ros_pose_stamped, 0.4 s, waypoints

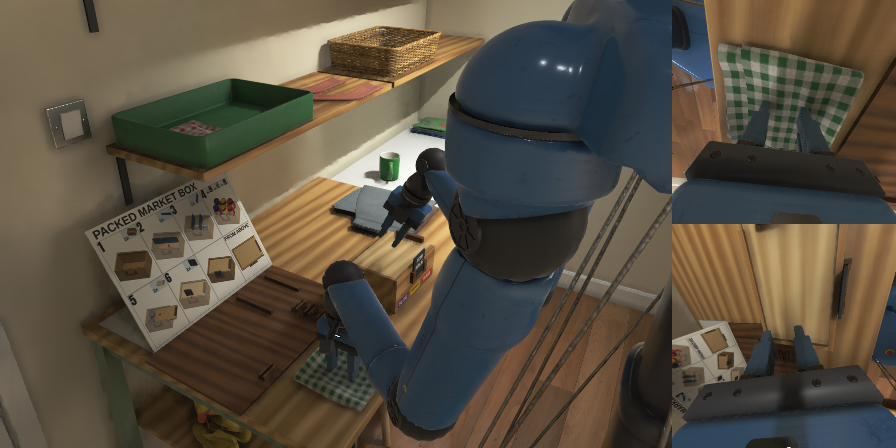R 463 -363 171, 40 0 -91, -91 0 -40, 30. L 414 -58 19, 0 0 -100, 100 0 0, 40. Base. Camera 3 654 815, 45 -75 -48, -86 -52 0
right_pose: {position: {x: 0.4627, y: -0.3634, z: 0.1708}, orientation: {x: -0.694, y: 0.690, z: -0.145, w: 0.147}}
right_gripper: {position: 0.0298}
left_pose: {position: {x: 0.4139, y: -0.0577, z: 0.0193}, orientation: {x: 0.707, y: 0.707, z: -0.001, w: 0.000}}
left_gripper: {position: 0.0396}
base: {forward: 0.0000, left: 0.0000, turn_left: 0.000}

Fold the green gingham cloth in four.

right_pose: {position: {x: 0.4626, y: -0.3634, z: 0.1709}, orientation: {x: -0.694, y: 0.690, z: -0.144, w: 0.147}}
left_pose: {position: {x: 0.4136, y: -0.0578, z: 0.0134}, orientation: {x: 0.707, y: 0.708, z: -0.001, w: 0.000}}
base: {forward: 0.0000, left: 0.0001, turn_left: 0.000}
